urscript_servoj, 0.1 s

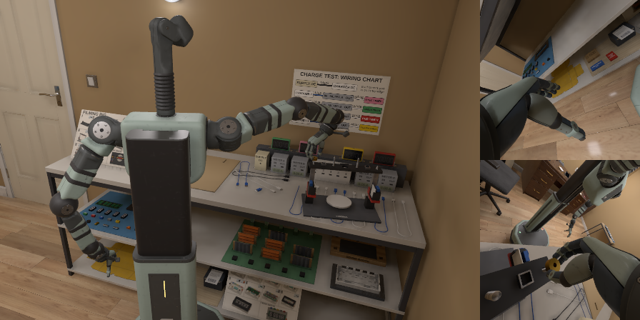R joints 129 60 -22 42 -22 -106 -146, 318 -610 1028, 0 2 -100, -37 93 2, 21, tips 12 23 104, 20 56 105, 5 56 105, -8 36 47. L joints 154 146 -44 65 -26 -1 -131, 167 303 528, 1 -2 -100, -100 0 -1, 81, tips 13 10 103, 18 -89 104, 3 -90 105, -11 -90 102. Torso joints 783. Base. Camera -1079 -199 1620, 91 -5 -40, -4 -100 3
servoj([2.2579, 1.0477, -0.3856, 0.7299, -0.3852, -1.8502, -2.5475]) # right
rq_move(190) # right
set_thumb([0.012, 0.023, 0.104]) # right
set_index([0.020, 0.056, 0.105]) # right
set_middle([0.005, 0.056, 0.105]) # right
set_ring([-0.008, 0.036, 0.047]) # right
servoj([2.6952, 2.5498, -0.7735, 1.1286, -0.4503, -0.0228, -2.2816]) # left
rq_move(0) # left
set_thumb([0.013, 0.010, 0.103]) # left
set_index([0.018, -0.089, 0.104]) # left
set_middle([0.003, -0.090, 0.105]) # left
set_ring([-0.011, -0.090, 0.102]) # left
set_torso([0.783])
set_base([0.000, 0.000, 0.0000])

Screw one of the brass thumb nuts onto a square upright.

servoj([2.2588, 1.0476, -0.3864, 0.7304, -0.3856, -1.8504, -2.5472]) # right
rq_move(238) # right
set_thumb([0.014, 0.036, 0.100]) # right
set_index([0.019, 0.049, 0.103]) # right
set_middle([0.005, 0.050, 0.103]) # right
set_ring([-0.008, 0.035, 0.047]) # right
set_base([0.000, 0.000, -0.0002])
